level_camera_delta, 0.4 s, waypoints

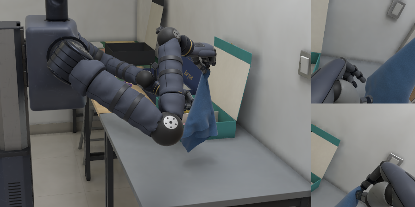R 182 388 1595, 28 88 38, 83 -42 36, 0, tips 15 40 125, 16 53 126, 6 45 63, -10 43 56, -22 42 51. L 133 575 1699, 33 52 -79, -94 7 -34, 18, tips 15 -24 124, 15 -69 126, 7 -44 73, -10 -40 66, -21 -39 59. Base. Camera 1556, 1 31 95, 100 -2 0

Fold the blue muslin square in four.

R501500500500501500500t502517494i503484494m500500500r500500500l500500500 L499500502500499500501t500501500i500499500m500500500r500500500l501500499 B500500500
